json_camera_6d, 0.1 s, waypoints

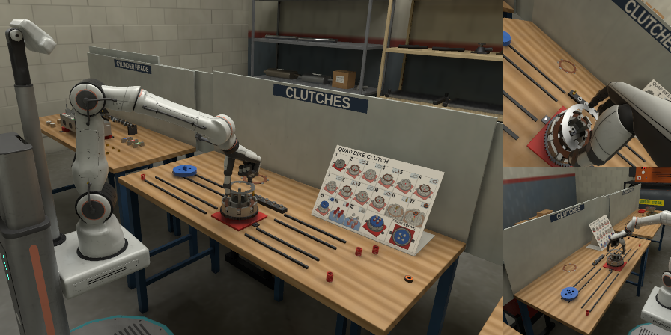R -46 68 1532, -2 93 37, 60 -29 74, 77, tips 21 0 176, 21 134 178, 9 63 91, -15 59 81, -31 58 74. Base. Camera 755, 2 -93 -36
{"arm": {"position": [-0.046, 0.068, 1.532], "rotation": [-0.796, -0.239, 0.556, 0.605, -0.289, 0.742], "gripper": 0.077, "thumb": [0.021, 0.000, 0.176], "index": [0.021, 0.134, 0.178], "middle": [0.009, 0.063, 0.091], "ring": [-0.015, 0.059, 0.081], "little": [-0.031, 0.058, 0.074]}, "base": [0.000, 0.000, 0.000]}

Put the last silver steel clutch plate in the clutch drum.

{"arm": {"position": [-0.048, 0.088, 1.538], "rotation": [-0.787, -0.237, 0.569, 0.616, -0.285, 0.734], "gripper": 0.062, "thumb": [0.021, 0.010, 0.177], "index": [0.021, 0.125, 0.179], "middle": [0.009, 0.063, 0.091], "ring": [-0.015, 0.060, 0.081], "little": [-0.030, 0.058, 0.075]}, "base": [0.000, 0.000, 0.000]}
